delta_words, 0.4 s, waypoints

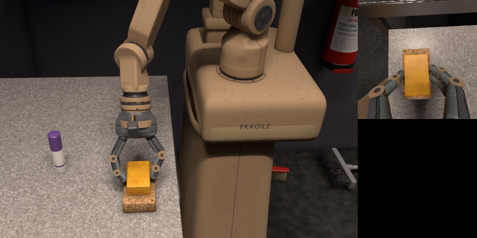R -67 536 561, 3 89 -45, -100 0 -8, 42, tips 0 -30 122, 10 27 123, -10 27 123. Camera 587, 1 58 81, 100 -2 0

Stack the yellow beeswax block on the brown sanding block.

R up 14 open 25t500486500i500515500m500515500
